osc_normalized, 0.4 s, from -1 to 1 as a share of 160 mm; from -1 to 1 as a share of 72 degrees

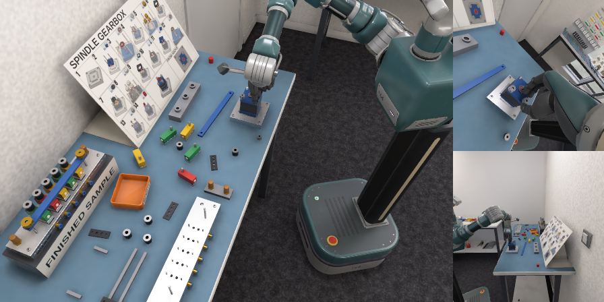R 478 -115 111, -1 1 -100, -33 -94 0, 20, tips 15 29 124, 24 65 126, 6 65 125, -10 40 66, -22 39 59. Base. Camera 713 699 915, -11 -60 -79, -99 17 0

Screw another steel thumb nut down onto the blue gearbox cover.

[-0.013, 0.000, -0.007, 0.010, -0.004, 0.659, 0.58, 0.000, 0.000, 0.000, 0.000, 0.000, 0.000, 0.000, 0.000, 0.000, 0.000, 0.000, 0.000, 0.000, 0.000, 0.000, 0.000, 0.000, 0.000]
